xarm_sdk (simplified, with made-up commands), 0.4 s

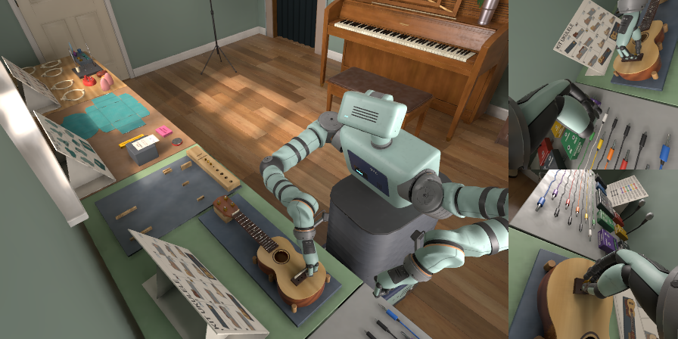R 541 150 100, 3 -6 -100, 40 92 -4, 5, tips 12 29 104, 20 45 105, 5 48 105. L 472 355 202, 0 0 -100, -94 35 0, 0, tips 18 -37 68, 15 -41 105, 5 -37 62. Base. Camera 920 565 1003, -35 -66 -66, -85 52 -7
right.set_servo_cartesian([541.1, 150.1, 99.6, -177.8, 3.2, 156.5])
right.set_gripper_position(48)
right.move_thumb(12.4, 29.1, 104.4)
right.move_index(19.8, 45.0, 104.5)
right.move_middle(5.4, 47.6, 105.2)
left.set_servo_cartesian([472.0, 354.6, 201.7, 179.7, -0.1, -110.2])
left.set_gripper_position(0)
left.move_thumb(17.8, -37.4, 67.7)
left.move_index(14.8, -40.8, 104.8)
left.move_middle(5.3, -36.9, 62.2)
base.move(0.0, 0.0, 0.0)

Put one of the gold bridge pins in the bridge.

right.set_servo_cartesian([542.7, 153.1, 115.0, -178.0, 2.6, 156.5])
right.set_gripper_position(176)
right.move_thumb(12.4, 25.1, 104.4)
right.move_index(19.8, 53.3, 105.4)
right.move_middle(5.4, 54.9, 105.2)
left.set_servo_cartesian([472.0, 354.6, 201.7, 179.7, 0.0, -110.2])
left.move_thumb(18.6, -37.1, 68.0)
left.move_index(14.3, -40.9, 105.1)
left.move_middle(5.2, -36.9, 62.1)
base.move(0.1, 0.0, 0.0)
